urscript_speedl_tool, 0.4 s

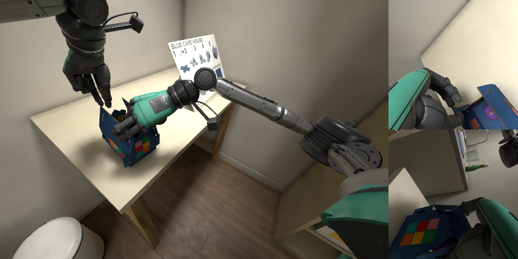R -134 273 292, -58 77 27, -62 -20 -76, 90, tips 15 -5 125, 24 100 126, 6 100 125, -10 40 65, -21 39 59. L -225 218 338, 10 98 -19, 76 -20 -62, 15, tips 15 -32 124, 24 -62 125, 7 -61 125, -10 -42 59, -22 -41 53. Base. Camera 1229, 6 66 75, 100 -8 0

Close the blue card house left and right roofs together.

speedl(in_tool([-0.003, 0.002, -0.004, 0.10, 0.00, -0.05]), a=5) # right
rq_move(107) # right
set_thumb([0.000, 0.018, 0.001]) # right
set_index([0.001, -0.020, 0.002]) # right
set_middle([0.000, -0.015, 0.000]) # right
set_ring([0.000, 0.000, -0.006]) # right
set_little([0.003, -0.002, -0.006]) # right
speedl(in_tool([-0.161, 0.044, -0.035, 0.18, 0.05, 0.67]), a=5) # left
rq_move(153) # left
set_thumb([0.000, 0.034, -0.001]) # left
set_index([0.000, -0.035, 0.001]) # left
set_middle([0.000, -0.037, 0.000]) # left
set_ring([0.000, -0.001, 0.002]) # left
set_little([-0.001, 0.003, 0.008]) # left
set_base([0.000, 0.000, 0.000])
